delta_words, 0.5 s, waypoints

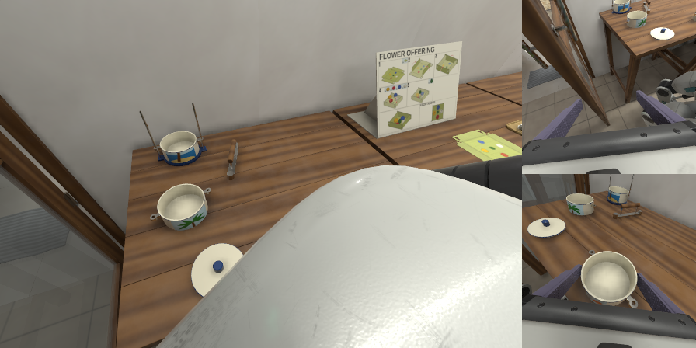R 187 459 293, -65 64 41, 53 0 85, 128. L -384 384 -243, -7 71 70, 100 0 9, 128. Base. Head -50 45. Camera 1298, 0 71 70, 100 0 0

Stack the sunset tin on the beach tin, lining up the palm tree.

R left 5 down 10 away 3 tipaway 0 close 40 L away 1 tipaway 0 B500500500 E505500
